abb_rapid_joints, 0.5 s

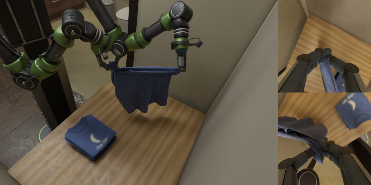R joints -45 16 128 17 -94 166, 396 149 401, 10 19 -98, -38 -90 -21, 1, tips 0 -22 143, 12 -6 143, -12 -2 145. L joints 28 28 109 46 -107 117, 602 402 401, 28 8 -96, 56 -82 10, 0, tips 0 3 144, 12 6 143, -12 -6 147. Torso joints 756. Base. Camera 895 -209 903, -45 52 -73, 68 72 9
T_ROB_R: MoveAbsJ [-44.9,16.3,128.1,16.6,-93.8,166.1], vmax, fine, tool0;
T_ROB_R: g_MoveTo 1.0;
T_ROB_R: Set_thumb [0.0,-22.0,142.9];
T_ROB_R: Set_index [11.5,-5.9,143.2];
T_ROB_R: Set_middle [-11.5,-2.0,144.5];
T_ROB_L: MoveAbsJ [27.8,27.9,109.0,45.6,-106.6,117.0], vmax, fine, tool0;
T_ROB_L: g_MoveTo 0.0;
T_ROB_L: Set_thumb [0.0,3.0,143.6];
T_ROB_L: Set_index [11.5,6.0,143.4];
T_ROB_L: Set_middle [-11.5,-5.8,147.4];
Set_torso [756.3];
Set_base [0.0,0.0,0.0];

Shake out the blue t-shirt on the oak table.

T_ROB_R: MoveAbsJ [-45.0,16.9,128.6,16.4,-95.1,166.6], vmax, fine, tool0;
T_ROB_R: g_MoveTo 0.0;
T_ROB_R: Set_thumb [0.0,7.1,128.9];
T_ROB_R: Set_index [11.5,-23.8,131.1];
T_ROB_R: Set_middle [-11.5,-24.2,130.2];
T_ROB_L: MoveAbsJ [28.0,28.7,109.0,45.7,-107.1,117.4], vmax, fine, tool0;
T_ROB_L: Set_thumb [0.0,-27.2,121.8];
T_ROB_L: Set_index [11.5,25.5,129.7];
T_ROB_L: Set_middle [-11.5,24.4,129.7];
Set_torso [732.7];
